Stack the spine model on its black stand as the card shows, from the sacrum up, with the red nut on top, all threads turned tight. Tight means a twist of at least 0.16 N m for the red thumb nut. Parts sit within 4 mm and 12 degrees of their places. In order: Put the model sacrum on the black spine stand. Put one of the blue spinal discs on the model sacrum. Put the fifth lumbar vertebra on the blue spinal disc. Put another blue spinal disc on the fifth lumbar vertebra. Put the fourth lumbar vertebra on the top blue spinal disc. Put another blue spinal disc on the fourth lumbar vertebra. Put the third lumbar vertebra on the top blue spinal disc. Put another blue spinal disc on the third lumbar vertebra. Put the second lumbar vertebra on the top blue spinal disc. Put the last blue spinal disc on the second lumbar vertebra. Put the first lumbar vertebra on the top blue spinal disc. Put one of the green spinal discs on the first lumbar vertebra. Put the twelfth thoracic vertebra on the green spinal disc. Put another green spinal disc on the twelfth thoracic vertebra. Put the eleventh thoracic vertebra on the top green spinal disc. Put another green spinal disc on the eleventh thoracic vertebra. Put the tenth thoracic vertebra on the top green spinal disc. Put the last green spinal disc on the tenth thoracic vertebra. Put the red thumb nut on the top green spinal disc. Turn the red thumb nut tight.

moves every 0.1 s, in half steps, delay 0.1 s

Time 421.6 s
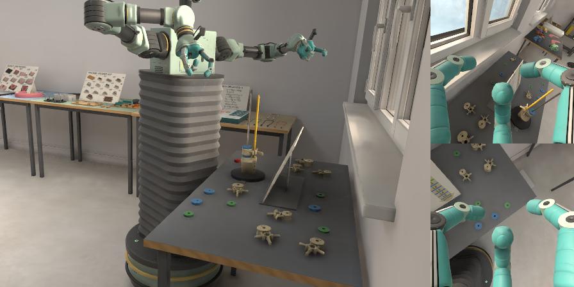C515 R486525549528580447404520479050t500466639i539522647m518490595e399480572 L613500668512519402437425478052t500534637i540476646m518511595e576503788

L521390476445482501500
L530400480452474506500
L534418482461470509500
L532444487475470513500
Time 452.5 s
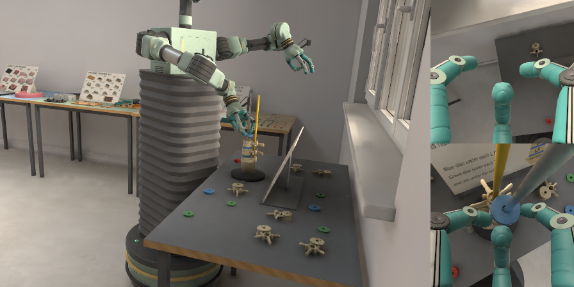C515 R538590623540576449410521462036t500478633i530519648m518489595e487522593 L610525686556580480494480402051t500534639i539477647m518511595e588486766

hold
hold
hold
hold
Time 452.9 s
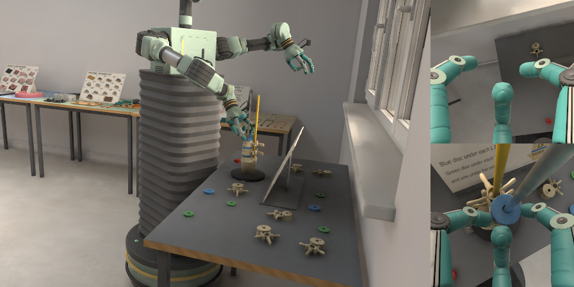C515 R538593623540576449410521461036t500478633i530519648m518489595e487525594 L610525686556580480494480402051t500534639i539477647m518511595e589486766

Rt500492504i505502500
Rt500490505i504501500
Ri504499499
Rt500493502i504501499
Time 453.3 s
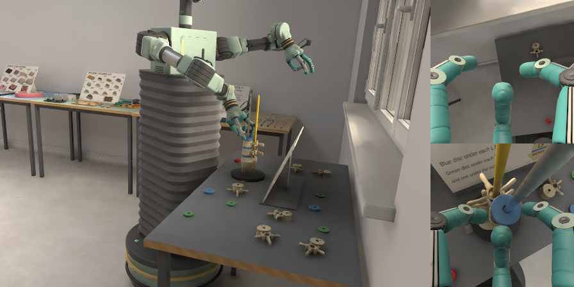C515 R538593623540576449410521461044t500470637i533520648m518489595e487525594 L610525686556580480494480402051t500534639i539477647m518511595e589486766

hold
Rt500498500i504503500
Ri504503500
Ri504503500
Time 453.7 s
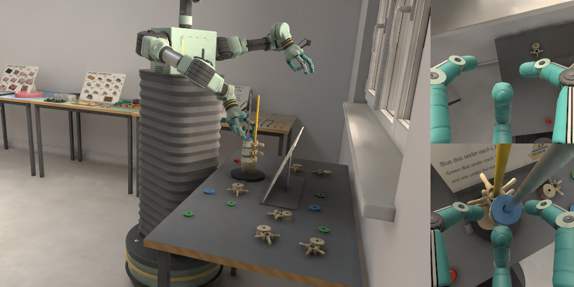C515 R538593623540576449410521461049t500465638i537521647m518489595e487525594 L610525686556580480494480402051t500534639i539477647m518511595e589486766

hold
Rt500501499
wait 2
R478494510
R458490521
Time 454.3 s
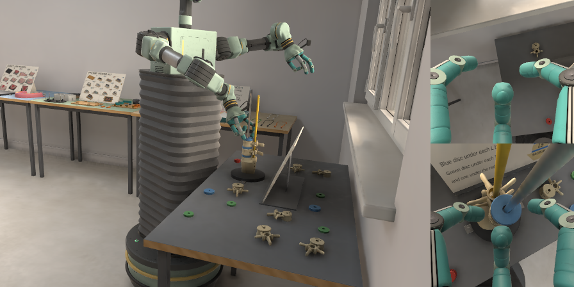C515 R538593623540576449410521461051t500466637i540523647m518489595e487525594 L610525686556580480494480402051t500534639i539477647m518511595e589486766

R434480528501502503500
R418472519504508506500
R411464473512518514500e467462460
R415464418519530521500e422454423
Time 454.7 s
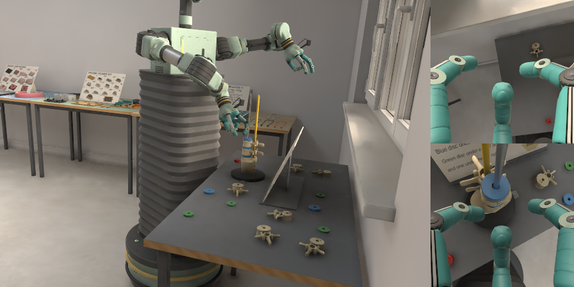C515 R528591627537578450409520463051t500466637i540523647m518489595e488522594 L610525686556580480494480402051t500534639i539477647m518511595e589486766

R431478371527542529500e378466398
R452500349532546531500
R478534347535548530500
R503560356535548526500
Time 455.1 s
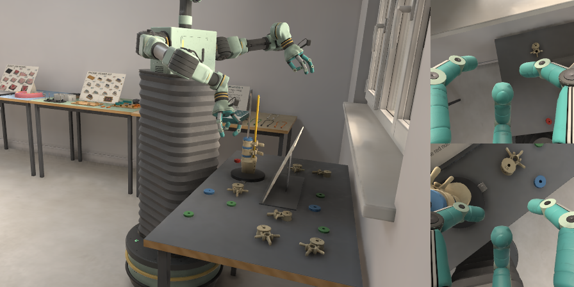C515 R516588607513589456401509487051t500466637i540523647m518489595e472516580 L610525685556580480494480402051t500534639i539477647m518511595e589486766

R529584371533550520500
R548594383527550514500
R560596400518550508500
R565590415510550502500
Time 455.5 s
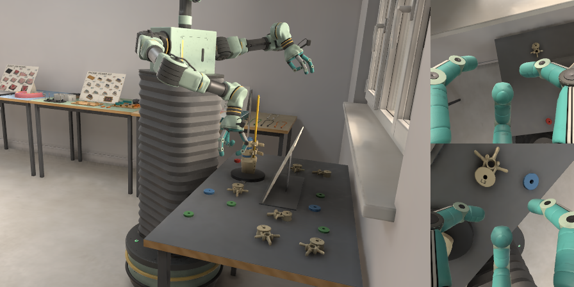C515 R521603586491596473402496517051t500466637i540523647m518489595e462523576 L610525686556580480494480402051t500534639i539477647m518511595e588486766

R554572436502546501500
R536552457498538499500
R519534476498528499500
R509526489499518497500
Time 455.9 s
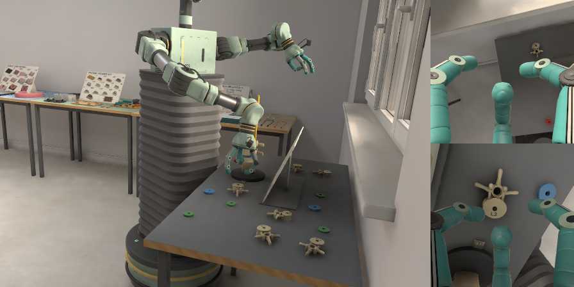C515 R529615575484597480409493542051t500466637i540523647m518489595e471532585 L610525686556580480494480402051t500534639i539477647m518511595e588486766

hold
hold
R497500501
hold
hold
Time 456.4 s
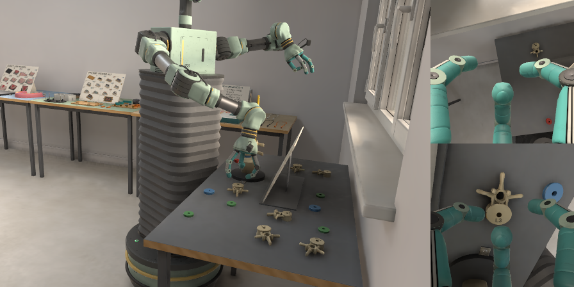C515 R530618574483597481412494547051t500466637i540523647m518489595e474535587 L610525686556580480494480402051t500534639i539477647m518511595e588486766

hold
R498516510t500499501
R498534519
R500552526
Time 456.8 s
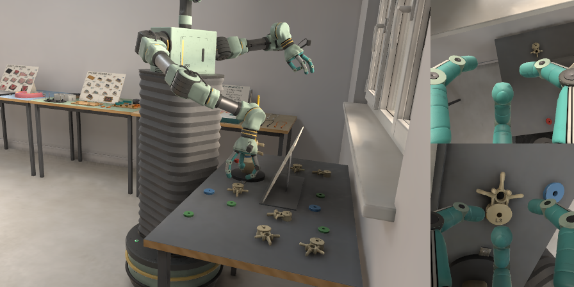C515 R530619574483597480412494547052t500466637i540523647m518489595e474535587 L610525686556580480494480402051t500534639i539477647m518511595e588486766

R500556526t500500501
R497550518
R497538512
R496524505
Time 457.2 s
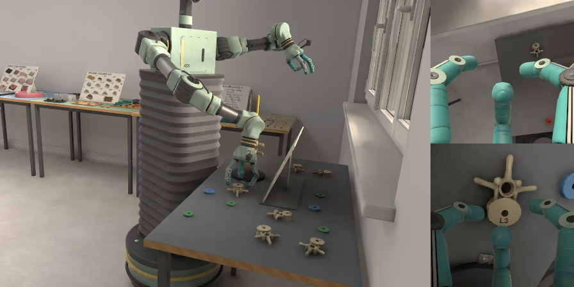C515 R530628578483597481412494547052t500466638i540523647m518489595e476541592 L610525686556580480494480402051t500534639i539477647m518511595e588486766

R497514501
R497508501
hold
hold
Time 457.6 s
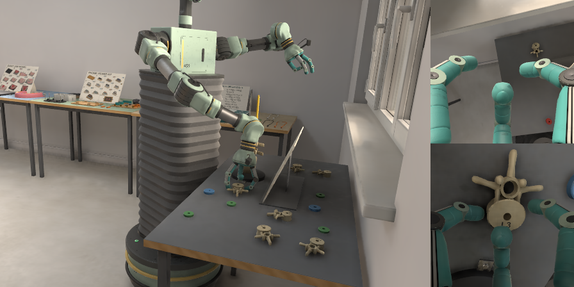C515 R530632578483597480412494547052t500466638i540523647m518489595e476543594 L610525686556580480494480402051t500534639i539477647m518511595e588486766

Rt500500499
Rt500501498
hold
Rt500508499i489494500
hold
Ri489494500
Ri491495499
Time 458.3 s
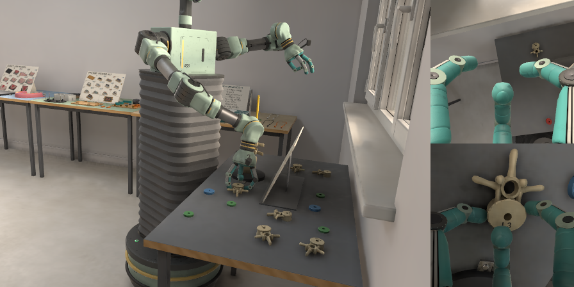C515 R530632578483597480412494547042t500472637i534520647m518489595e477543594 L610525686556580480494480402051t500534639i539477647m518511595e588486766

Rt500502499i489493499
Rt500503497i490492498
hold
Rt500505497
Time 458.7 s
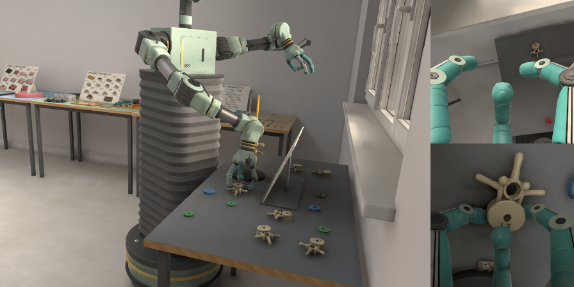C515 R530632578483597480412494547039t500472637i527518648m518489595e477543594 L610525686556580480494480402051t500534639i539477647m518511595e588486766

Rt500507496
Rt500509496
hold
hold
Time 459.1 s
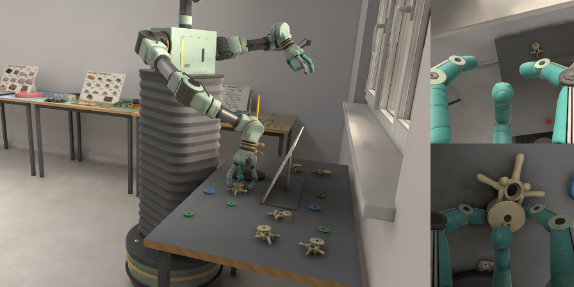C515 R530632578483597480412494547038t500472636i527519648m518489595e477543594 L610525686556580480494480402051t500534639i539477647m518511595e588486766

R496476500
R497454503
R498422504500492500500
R499402508500482500500
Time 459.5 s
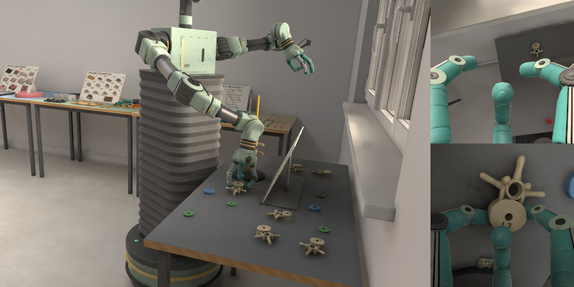C515 R530629578483597480412494547038t500474635i527520648m518489595e476542593 L610525686556580480494480402051t500534639i539477647m518511595e588486766

R499376513500462500500
R498358521500444500500
R494346528499432502500
R491342531499428502500
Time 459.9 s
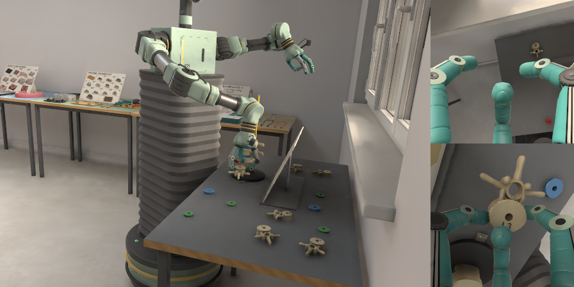C515 R531611580488597478405495530038t500474635i527520648m518489595e471532584 L610525686556580480494480402051t500534639i539477647m518511595e588486766

R486340533501426503500
R483340534501426503500
R482340536501428503500
R481342540499430502500
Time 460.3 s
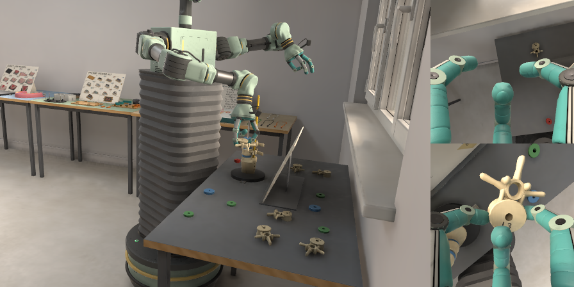C515 R530585586497596474401494489038t500474635i527520648m518489595e466516576 L610525686556580480494480402051t500534639i539477647m518511595e588486766

R481342544499430502500
R481344549499432502500
R483348554499434502500
R488354564500438500500
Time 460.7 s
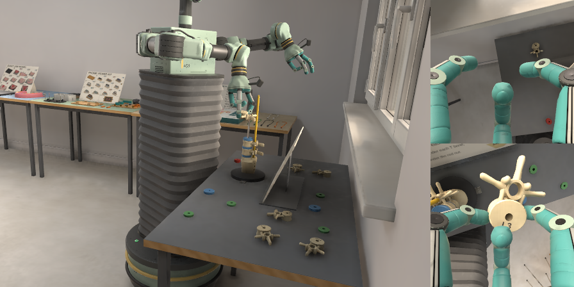C515 R527559592508596474413494451038t500474635i527520648m518489595e461499573 L610525686556580480494480402051t500534639i539477647m518511595e588486766

R498372580500442500500
R511396592500448500500
R519436587500460500500
R523470573500474500500
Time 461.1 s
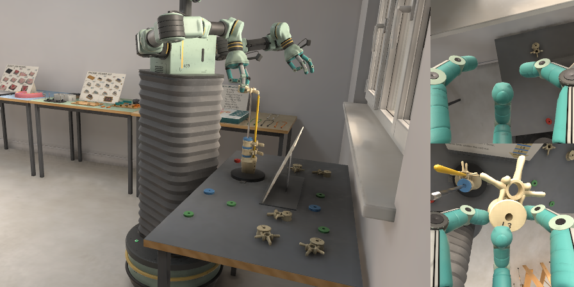C515 R527537605516596478435493424038t500474635i527520648m518489595e462485575 L610525686556580480494480402051t500534639i539477647m518511595e588486766

R519494552502486501500
R514502532500492500500
R506502516
R499500506500498500500
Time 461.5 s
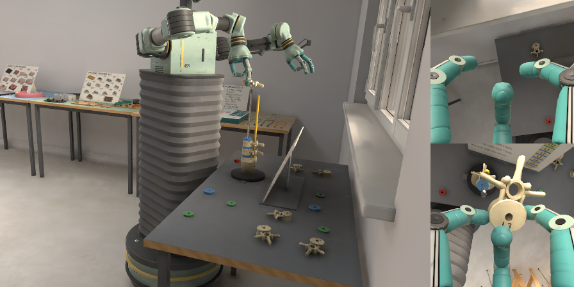C515 R531534615518596480445493417038t500474635i527520648m518489595e469482579 L610525686556580480494480402051t500534639i539477647m518511595e589486766

hold
hold
hold
R512498514500498496500
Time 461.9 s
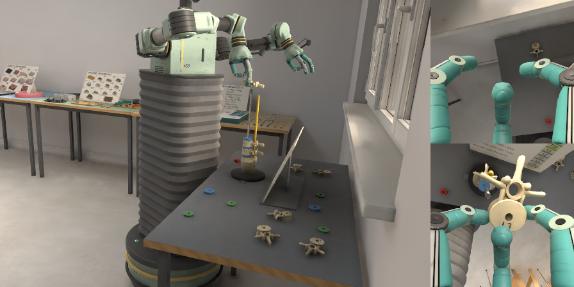C515 R531534616518596480446493416038t500474635i527520648m518489595e470482579 L610525686556580480494480402051t500534639i539477647m518511595e588486766

R524500525499498491500
R528502532500496489500
R521504527500496489500
R511508515
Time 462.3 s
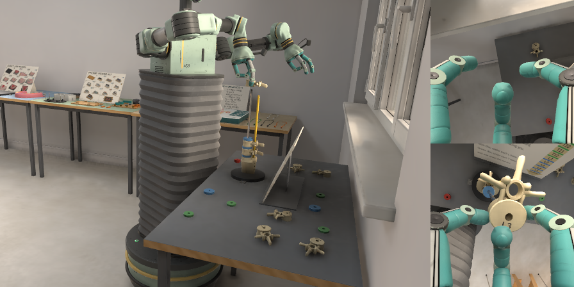C515 R535535619522595480447495415038t500474635i527520648m518489595e473483581 L610525686556580480494480402051t500534639i539477647m518511595e588486766

R503510508
R497510501
R497512501
R496512500
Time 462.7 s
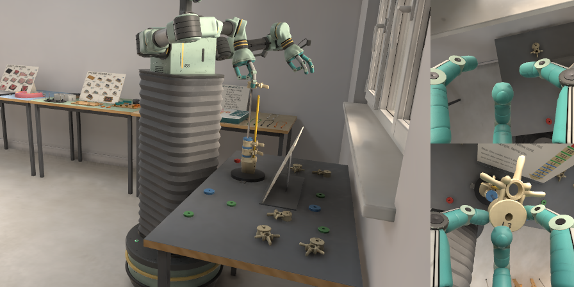C515 R537537621525595480448496415038t500474635i527520648m518489595e474485581 L610525686556580480494480402051t500534639i539477647m518511595e588486766

R497514501
R496518500
R496524500
R496528500
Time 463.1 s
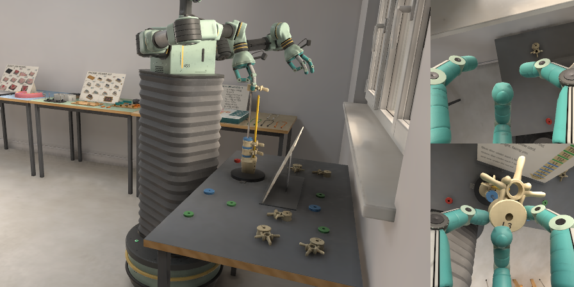C515 R537540621525595480448496415037t500474635i527520648m518489595e475487581 L610525686556580480494480402051t500534639i539477647m518511595e588486766

R497530501501500498500
R497534501500500496500
R496540500500500489500
R496544500500502480500
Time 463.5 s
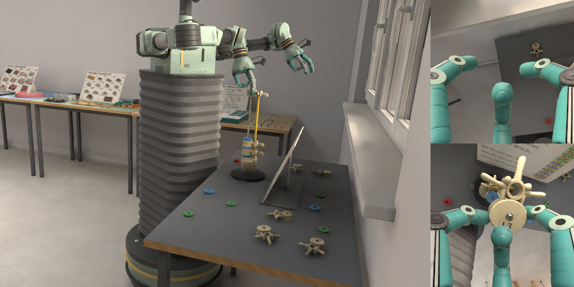C515 R537545621526595481448497415037t500475635i527521648m518489595e475492580 L610525686556580480494480402051t500534639i539477647m518511595e588486766

R496542500501502472500
R496538500501502468500
R496536500501500468500
R495534502501500468500
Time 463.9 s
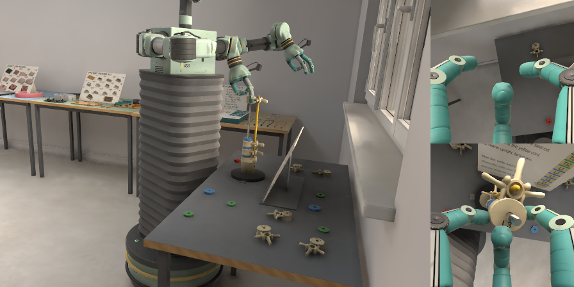C515 R537553621539590480447505415037t500475635i527521648m518489595e471503578 L610525686556580480494480402051t500534639i539477647m518511595e588486766

R497534503501500468500
R497532503500500470500
R497534501499500471500e461592501
R497538501500500474500e458594506
